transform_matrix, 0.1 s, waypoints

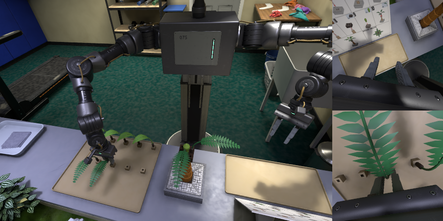R 544 -396 64, -5 1 -100, -9 -100 -1, 18. L 473 345 273, 32 -27 -91, -64 -77 0, 43. Base. Camera 993 24 845, -73 -17 -66, -17 98 -7
right matrix: 0.995 -0.087 -0.048 0.544 -0.087 -0.996 0.010 -0.396 -0.049 -0.005 -0.999 0.064; gripper: 0.018
left matrix: 0.697 -0.639 0.325 0.473 -0.578 -0.769 -0.273 0.345 0.424 0.002 -0.906 0.273; gripper: 0.043
base: 0.000 0.000 0.000

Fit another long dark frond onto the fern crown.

right matrix: 0.996 -0.076 -0.040 0.544 -0.075 -0.997 0.009 -0.396 -0.040 -0.006 -0.999 0.064
